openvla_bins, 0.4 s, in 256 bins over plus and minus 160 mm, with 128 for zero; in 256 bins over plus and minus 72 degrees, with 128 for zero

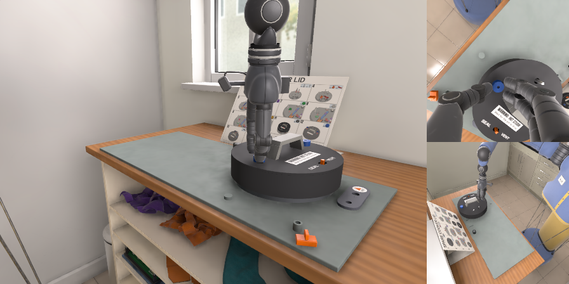R 98 14 565, 2 91 42, 9 -42 90, 22, tips 0 -23 176, 15 21 178, -15 22 178. Base. Camera 278, -1 -96 -27

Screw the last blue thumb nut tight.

130 128 129 121 60 107 37 128 128 128 128 128 128 128 128 128 128 128 128
